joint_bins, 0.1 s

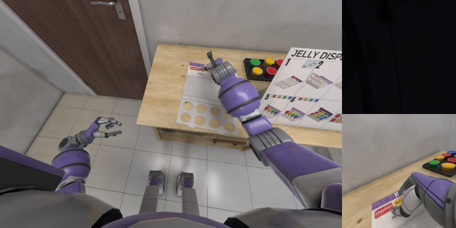R joints 52 21 -31 85 -3 -54 101, 662 -158 45, 53 45 -72, 65 -76 0, 23, tips 15 21 124, 15 73 125, 6 44 74, -10 40 66. L joints 10 12 34 76 121 -102 -64, 286 242 28, 9 -97 -23, -70 11 -71, 12, tips 15 -28 124, 15 -66 125, 6 -44 74, -10 -40 66. Torso joints 443. Base. Head 3 65. Camera 143 4 505, 43 3 -90, 6 -100 0

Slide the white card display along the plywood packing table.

128 128 128 127 128 129 128 61 128 128 128 128 128 128 128 128 128 128 128 128 128 128 128 128 128 128 128 33 128 128 128 128 128 128 128 128 128 128 128 128 128 128 128 128 128 128
